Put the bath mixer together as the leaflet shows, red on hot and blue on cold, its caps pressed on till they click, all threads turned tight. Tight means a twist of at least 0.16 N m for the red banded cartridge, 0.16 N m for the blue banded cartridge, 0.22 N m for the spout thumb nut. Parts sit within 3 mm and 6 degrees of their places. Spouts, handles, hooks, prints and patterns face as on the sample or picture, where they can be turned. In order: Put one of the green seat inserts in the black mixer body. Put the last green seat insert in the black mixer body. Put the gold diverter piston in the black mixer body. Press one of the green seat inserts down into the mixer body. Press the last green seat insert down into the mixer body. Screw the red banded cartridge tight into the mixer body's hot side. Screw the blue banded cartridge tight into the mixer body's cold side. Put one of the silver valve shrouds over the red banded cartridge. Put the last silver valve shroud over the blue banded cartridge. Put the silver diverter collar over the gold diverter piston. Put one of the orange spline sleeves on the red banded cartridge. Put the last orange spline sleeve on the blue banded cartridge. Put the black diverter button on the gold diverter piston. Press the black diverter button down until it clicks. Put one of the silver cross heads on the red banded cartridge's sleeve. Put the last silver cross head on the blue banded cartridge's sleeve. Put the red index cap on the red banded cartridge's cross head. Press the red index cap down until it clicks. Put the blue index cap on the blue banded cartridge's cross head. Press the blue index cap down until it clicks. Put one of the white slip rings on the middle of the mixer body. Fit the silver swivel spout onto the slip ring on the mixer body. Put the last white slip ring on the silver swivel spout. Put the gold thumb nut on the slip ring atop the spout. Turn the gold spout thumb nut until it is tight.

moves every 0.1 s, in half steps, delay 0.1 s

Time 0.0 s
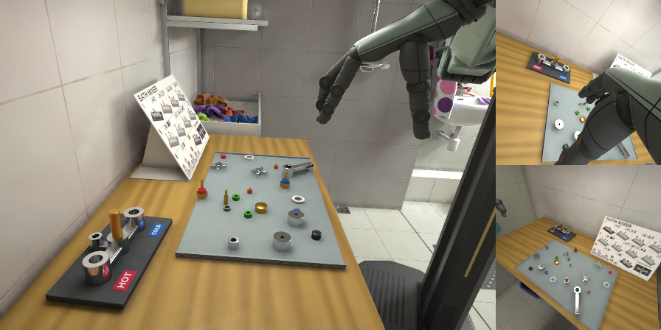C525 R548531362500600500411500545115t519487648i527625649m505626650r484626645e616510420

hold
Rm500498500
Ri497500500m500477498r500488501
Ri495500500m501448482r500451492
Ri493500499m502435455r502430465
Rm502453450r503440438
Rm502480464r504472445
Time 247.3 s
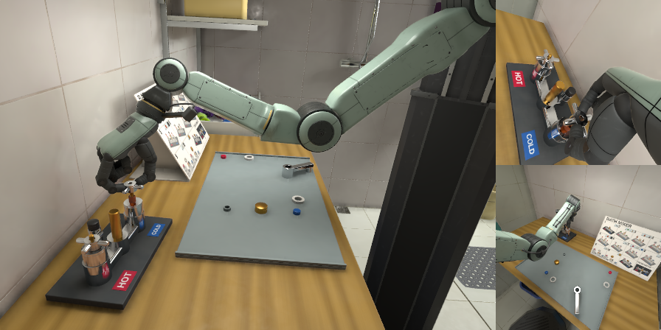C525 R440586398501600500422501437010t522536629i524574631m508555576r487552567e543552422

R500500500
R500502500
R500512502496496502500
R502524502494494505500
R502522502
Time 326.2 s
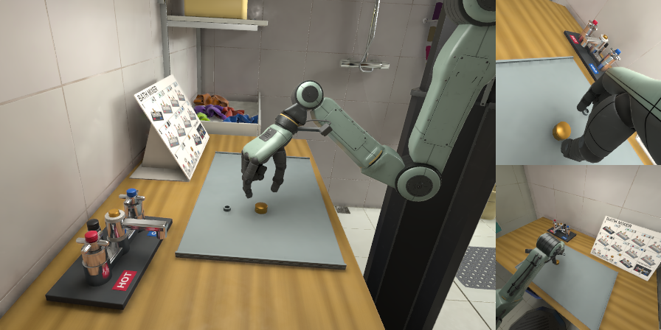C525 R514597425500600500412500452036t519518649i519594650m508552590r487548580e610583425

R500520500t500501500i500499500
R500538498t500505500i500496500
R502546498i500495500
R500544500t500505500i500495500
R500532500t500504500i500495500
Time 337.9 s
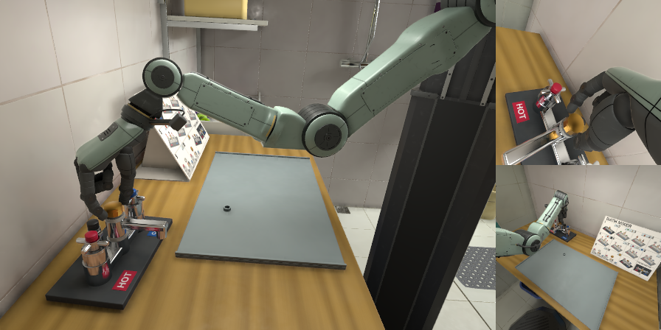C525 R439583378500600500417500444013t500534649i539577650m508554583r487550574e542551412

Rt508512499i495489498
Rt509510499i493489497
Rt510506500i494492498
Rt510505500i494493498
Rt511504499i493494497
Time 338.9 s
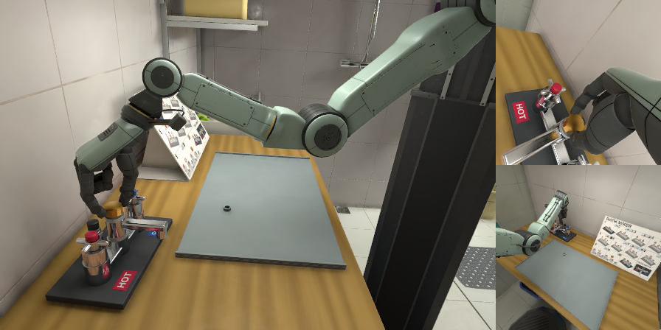C525 R439583378500600500417500444013t510534649i528577650m508554583r487550574e542551412

hold
Rt503498500i498502500
Rt501495500i499505500
Rt499495500i501504500
Rt492498500i507501500
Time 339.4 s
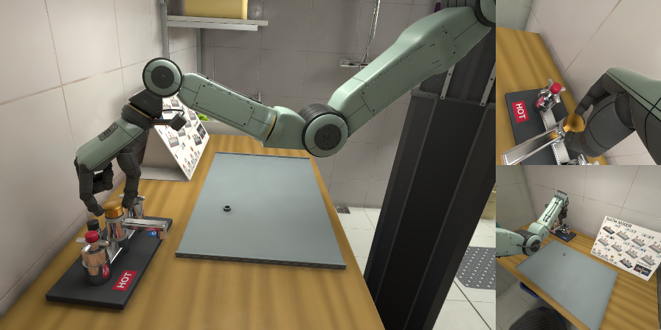C525 R439583378500600500417500444019t519530649i521581650m508554583r487550574e542551412

Rt485504500i515497500
Rt482509500i518492500
Rt486510500i513491500
Rt496510500i504490499
Rt505511499i496489498
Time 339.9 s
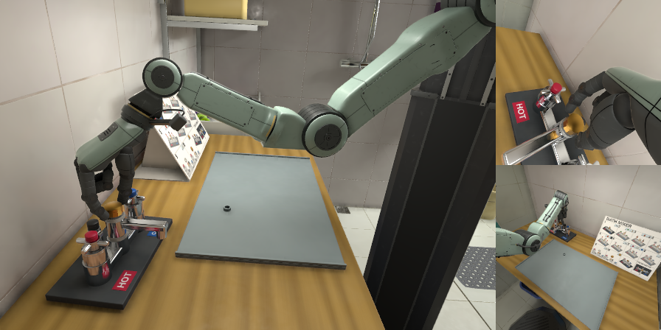C525 R439583378500600500417500444010t499535649i541575650m508554583r487550574e542551412

Rt510512499i493488497
Rt510507500i494492498
Rt510505500i494493498
Rt511505499i494493497
Rt512505499i493493497
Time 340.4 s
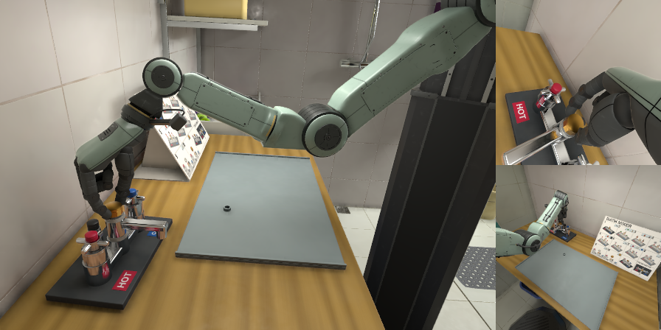C525 R439583378500600500417500444005t503539649i537572650m508554583r487550574e542551412

Rt513506498i492493496
Rt513507498i491493497
Rt513508497i491492496
Rt512510497i493491497
Rt510511497i495490497
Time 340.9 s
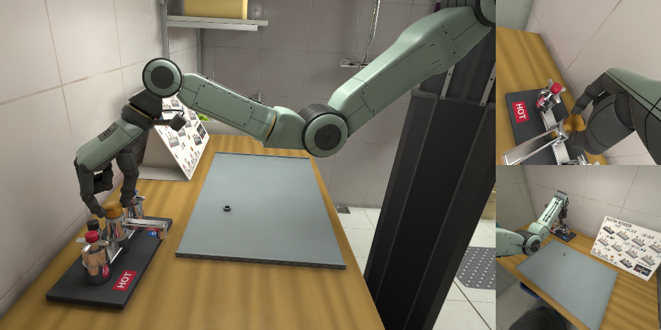C525 R439583378500600500417500444014t513533649i527578650m508554583r487550574e542551412

Rt504499500i496501500
Rt502496500i498504500
Rt500495500i500504500
Rt495497500i505503500
Rt487501500i512499500
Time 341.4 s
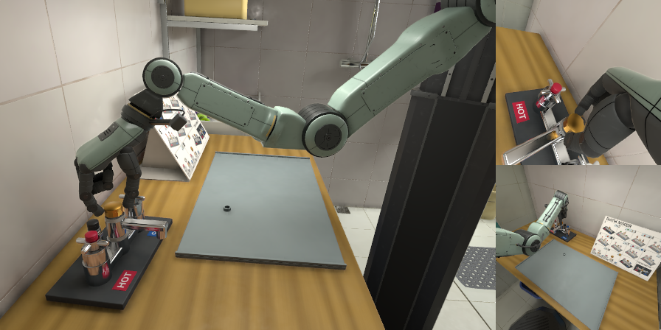C525 R439583378500600500417500444022t519528649i521583650m508554583r487550574e542551412

Rt482507500i517494500
Rt484510500i516491500
R500500500t492511499i508490499
Rt502511499i499489498
Rt509512499i494488497
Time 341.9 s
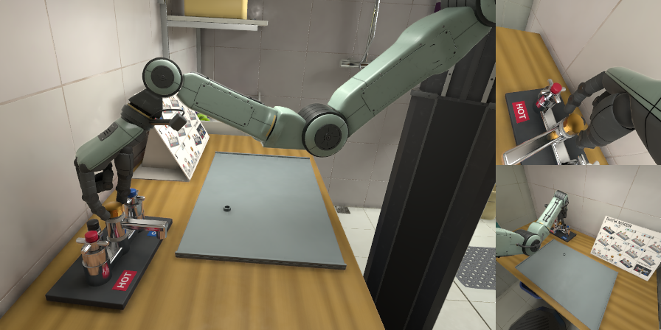C525 R439583378500600500417500444007t499538649i541573650m508554583r487550574e542551412

Rt511507500i494491498
Ri494492498
Rt510505500i493493498
Rt511505499i492493497
Rt513505499i492493497
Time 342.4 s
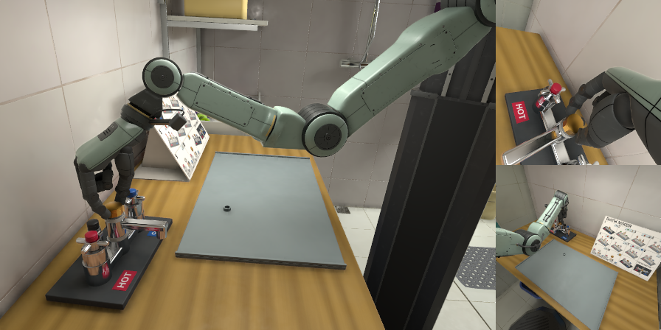C525 R439583378500600500417500444006t503538649i536573650m508554583r487550574e542551412

Rt514506498i492493497
Rt514508497i492492496
Rt513509497i492491496
Rt511510497i494490497
Rt505499500i495500500
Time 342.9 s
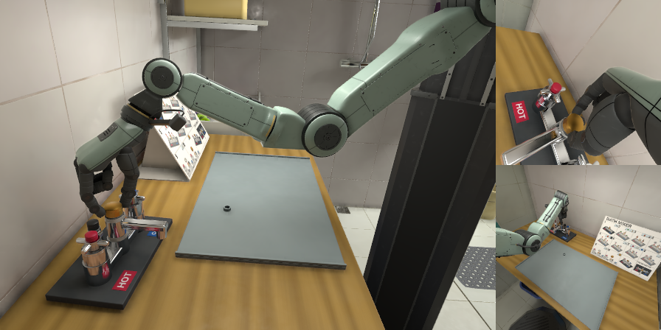C525 R439583378500600500417500444015t516532649i523579650m508554583r487550574e542551412

Rt503497500i498503500
Rt501495500i499504500
Rt498496500i502503500
Rt491499500i510500500
Rt484505500i516496500
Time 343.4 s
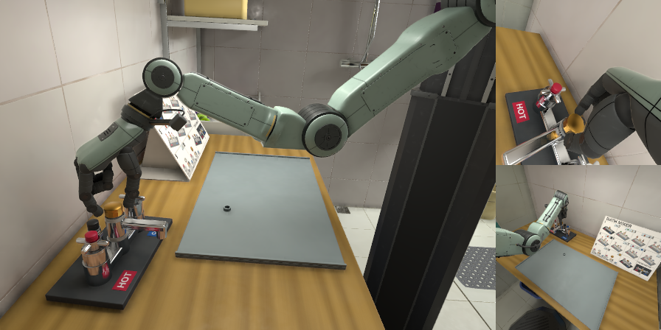C525 R439583378500600500417500444023t518527649i522583650m508554583r487550574e542551412

Rt482510500i518491500
Rt488510500i511491500
Rt498511500i502490499
Rt507512499i495489497
Rt510512499i493488497
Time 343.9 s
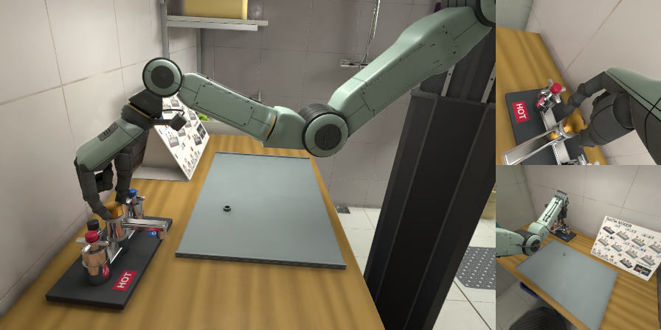C525 R439583378500600500417500444007t499538649i540573650m508554583r487550574e542551412

Rt510506500i494492498
Rt510505500i494493498
Rt511505499i493493497
Rt512505498i492494496
Rt513506498i492493497
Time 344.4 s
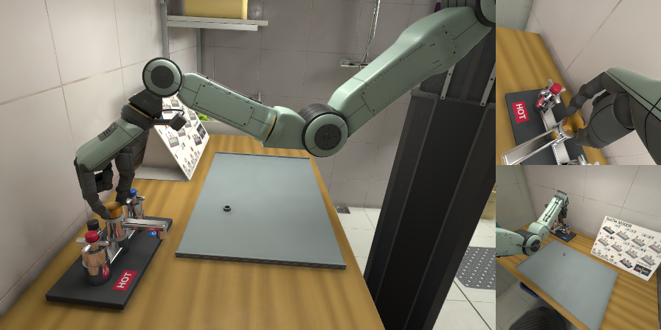C525 R439583378500600500417500444007t505537649i535573650m508554583r487550574e542551412

Rt513507498i491493497
Rt513509497i492491497
Rt512510497i493490497
Rt510511497
Rt504499500i497502500
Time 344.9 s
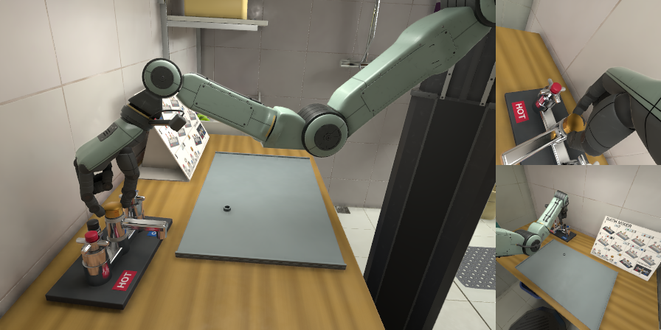C525 R439583378500600500417500444016t517532649i522579650m508554583r487550574e542551412

Rt502496500i499505500
Rt500496500i500505500
Rt494498500i506502500
Rt486502500i513497500
Rt482507500i518492500
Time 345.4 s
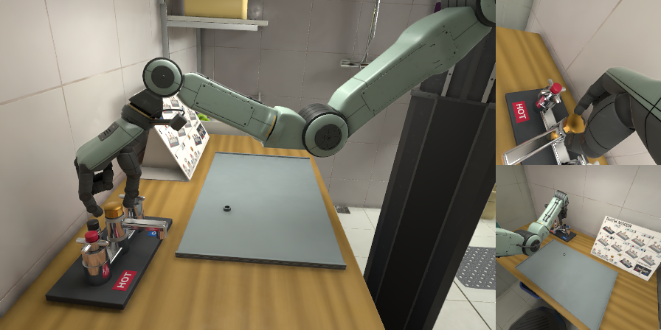C525 R439583378500600500417500444022t516528649i524583650m508554583r487550574e542551412

Rt484509499i515491499
Rt494510500i506491499
Rt503511499i497490498
Rt509512499i493488497
Rt510507500i494491498
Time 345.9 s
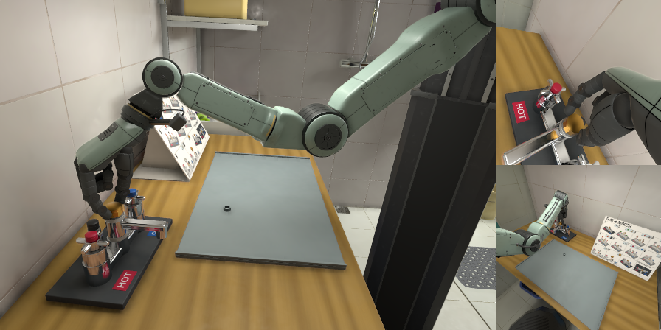C525 R439583378500600500417500444003t501540649i539571649m508554583r487550574e542551412

Rt510506500i495492498
Rt511505500i494493498
Rt512505499i493493497
Rt512506498i491494496
Rt513507498i491493497
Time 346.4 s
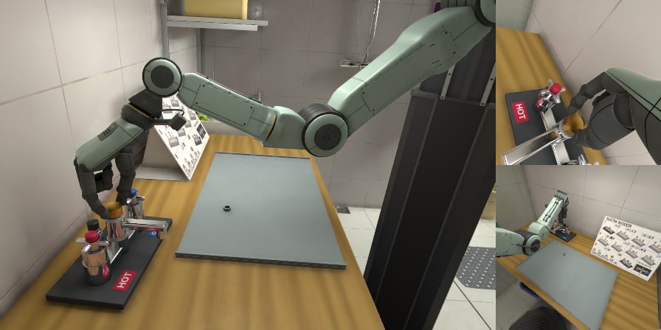C525 R439583378500600500417500444009t506537649i534574650m508554583r487550574e542551412

Rt513508498i491492497
Rt513509497i493491497
Rt511511497i495490497
Rt505499500i496501500
Rt502497500i498503500
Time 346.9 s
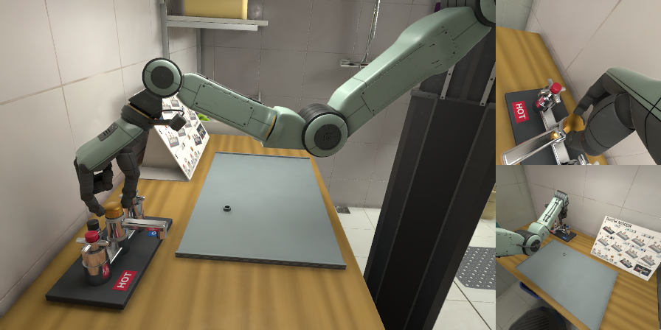C525 R439583378500600500417500444016t518532649i521579650m508554583r487550574e542551412

Rt501496500i499505500
Rt497497499i504503499
Rt489500500i511500500
Rt483505500i517494500
Rt482509500i516491500
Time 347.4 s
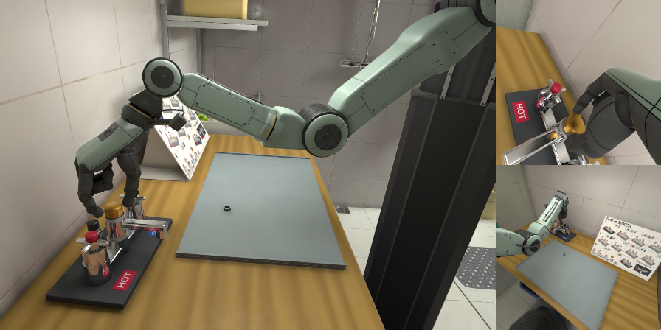C525 R439583378500600500417500444022t515528649i525583650m508554583r487550574e542551412

Rt490510500i509490500
Rt500511500i501490499
Rt508512499i494489497
Rt510512499i493489497
Rt510506500i494492498
